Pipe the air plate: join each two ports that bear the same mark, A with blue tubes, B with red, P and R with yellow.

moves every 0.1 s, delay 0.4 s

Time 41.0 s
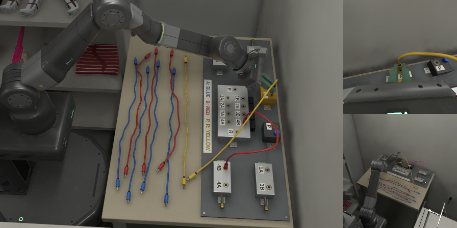C555 R586768462575564486482500402010e461689469

R499506500504500499500
R499506499503500499500
R499505499
R499505500
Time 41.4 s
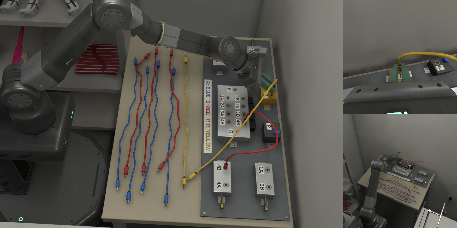C555 R586768462575564486482500402010e461689469

R499506500
hold
hold
R499503500
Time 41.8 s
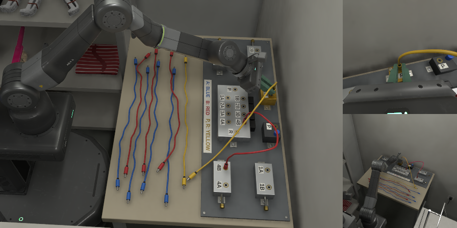C555 R586771462576564488482504402010e461690468

hold
R499504500
R499509500501499502500
R499515500501499503500
R498518500500500504500
R498519500
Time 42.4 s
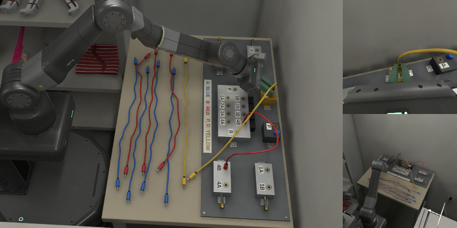C555 R586772462576564488482504402010e462690468

R498520500501500505500
R498522500
R498523500
hold
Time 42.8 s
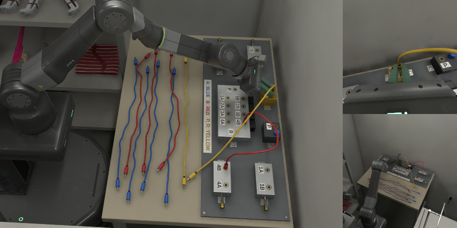C555 R586774462576564489482504402010e463691468

hold
R499511500500501503500
R499501500499501501500
R499499500499500500500
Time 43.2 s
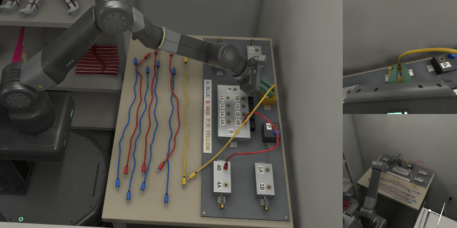C555 R586774462576564490483505402010e463692468

R499498500500500500500
hold
hold
R499500500
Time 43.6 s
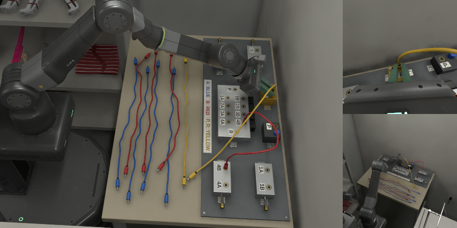C555 R586774462576564489482504402010e462691468

R499501500500500500510
hold
R499502500
hold
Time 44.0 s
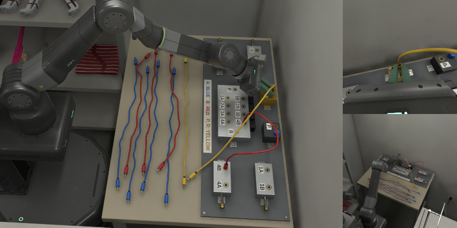C555 R586774462576565489482504402010e462691468

hold
hold
R498497500
R495492500
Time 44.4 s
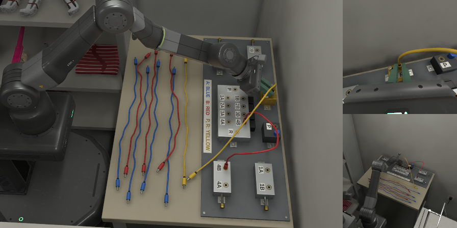C555 R586774462576564489482504402012e462691468

R489486501500500501500
R479477503500499503500
R469472505501498506500
R458477507502498509500
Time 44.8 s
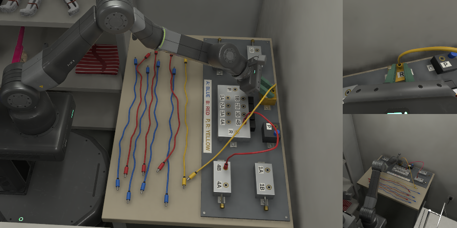C555 R586774462576565489482504402020e462691468

R450487509502497510500
R447492510501497510500
R446494509501497511500
R446495507501497512500
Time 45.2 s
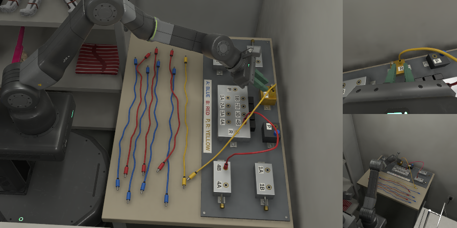C555 R577765464573568490483504401020e454682469

R447496503501496512500
R452499492501493514500
R460501481501491516500
R471503474500490516500
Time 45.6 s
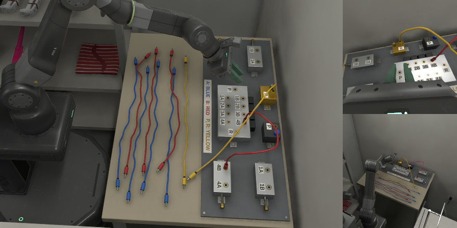C555 R555761468562578495487504401020e438670469

R480504471500490516500
R487505468499490516500
R491505467498490515500
R492505468497490515500
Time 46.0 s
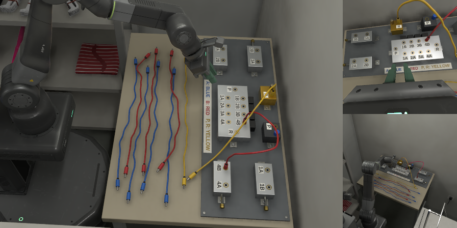C555 R535760465545589501497503400020e427663465

R493504468497490515500
R493505469497490515500
R493505469496490514500
R493505469495490514500
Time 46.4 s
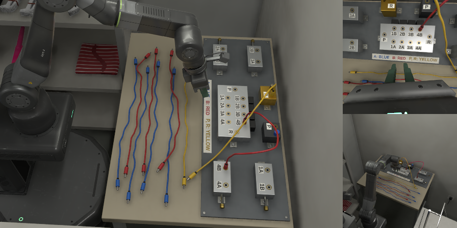C555 R528762451523597505512503401020e432665460

R492505470495490514500
R493505470494490514500
R493505470493490514500
R493505470493490513500
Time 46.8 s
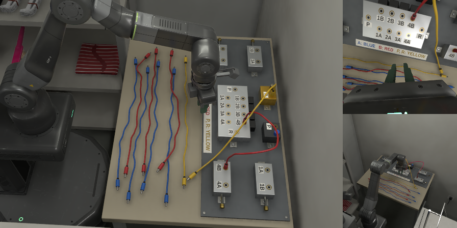C555 R526764437500600502527502404020e442671455

R492505470493490513500
R493505470492490513500
R494505470491490512500
R495506470491490512500
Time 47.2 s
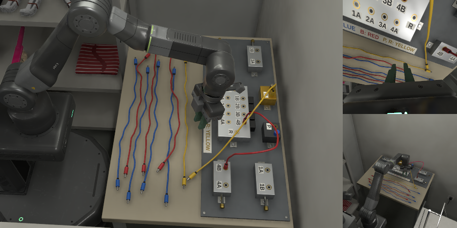C555 R523767424479597492541501409020e451679451

R498508471491490512500
R504514474491491511500
R510517479491492509500
R512515488494495506500
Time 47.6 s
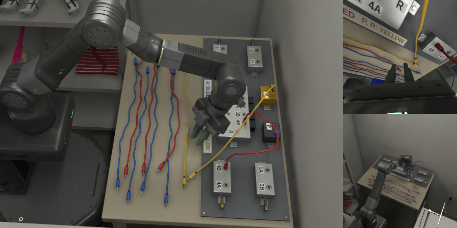C555 R520769410463590476555501416020e459686449

R511511497
R506505500500499500500
R501501500
hold
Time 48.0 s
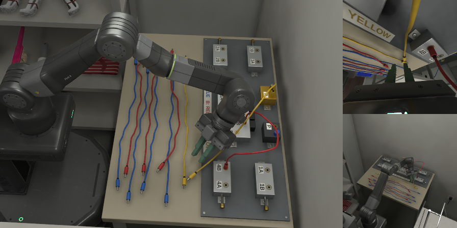C555 R522775399453578459566500425020e467697447

hold
hold
hold
hold
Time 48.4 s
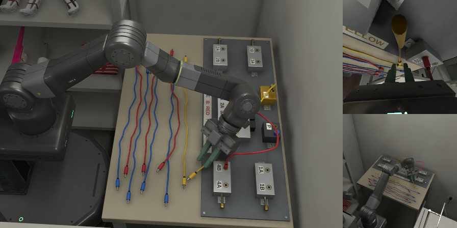C555 R525778398452577457567500426020e471702446

R499499501
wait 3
R490504493499501500500
R482509485
R482512485500501500500
R487514489
R492513494
R495509497
